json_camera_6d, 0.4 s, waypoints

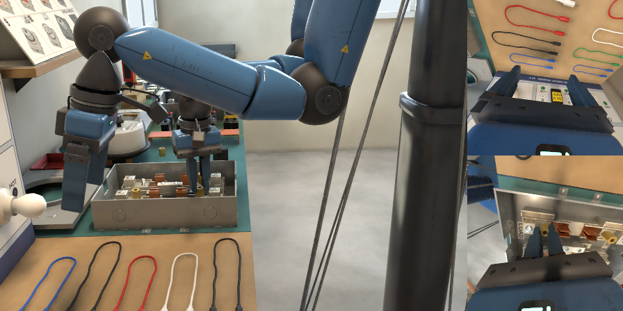R -75 62 999, 3 94 35, -95 14 -29, 16. L -220 49 677, -21 93 29, 1 30 -95, 94. Base. Camera 475, -3 -94 -35
{"right": {"position": [-0.075, 0.062, 0.999], "rotation": [0.320, 0.321, -0.892, -0.947, 0.140, -0.289], "gripper": 0.016}, "left": {"position": [-0.220, 0.049, 0.677], "rotation": [0.978, 0.194, 0.076, 0.015, 0.299, -0.954], "gripper": 0.094}, "base": [0.000, 0.000, 0.000]}

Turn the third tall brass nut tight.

{"right": {"position": [-0.074, 0.061, 0.997], "rotation": [-0.501, 0.311, -0.807, -0.865, -0.148, 0.480], "gripper": 0.000}, "left": {"position": [-0.220, 0.049, 0.677], "rotation": [0.978, 0.195, 0.076, 0.015, 0.299, -0.954], "gripper": 0.094}, "base": [0.000, 0.000, 0.000]}
